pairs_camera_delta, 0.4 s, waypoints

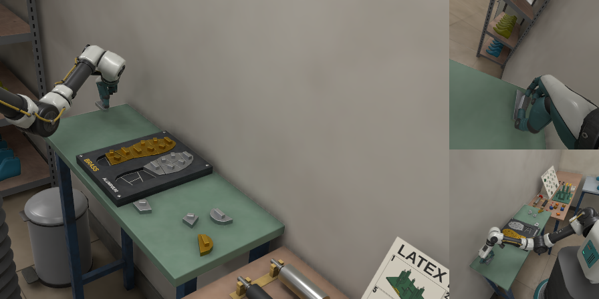R -433 -164 1752, -9 83 56, -38 -55 75, 18, tips 17 23 107, 17 68 108, 7 44 64, -10 41 57, -21 40 52. Base. Camera 829, 7 -86 -50

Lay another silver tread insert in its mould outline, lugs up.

position x=+25 y=+13 z=-26 rotation rx=-1.9 ry=+23.5 rz=+13.3 grip=-15 thumb thumb_x=+0 thumb_y=+8 thumb_z=-3 index index_x=+1 index_y=-10 index_z=-4 middle middle_x=+0 middle_y=+1 middle_z=-2 ring ring_x=-1 ring_y=+1 ring_z=-1 little little_x=+0 little_y=+0 little_z=+0 | base forward=+0 left=+0 turn_left=+0.0
